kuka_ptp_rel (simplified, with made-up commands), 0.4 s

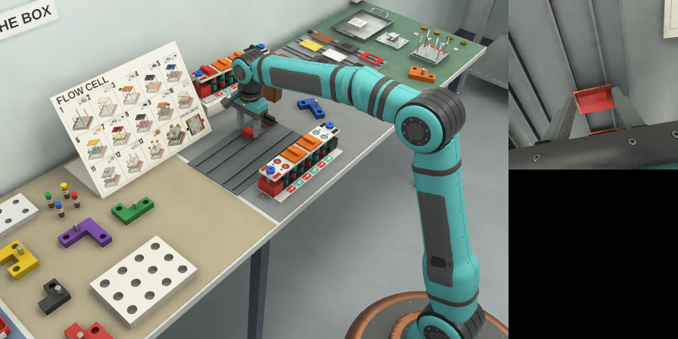R joints -15 18 88 0 74 87, 801 202 38, 0 0 -100, 95 32 0, 52. Camera -273 859 1030, 62 -39 -68, -51 -86 3

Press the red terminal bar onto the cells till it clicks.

PTP_REL {A1 0.01, A2 0.05, A3 0.04, A4 0.00, A5 -0.09, A6 -0.01}
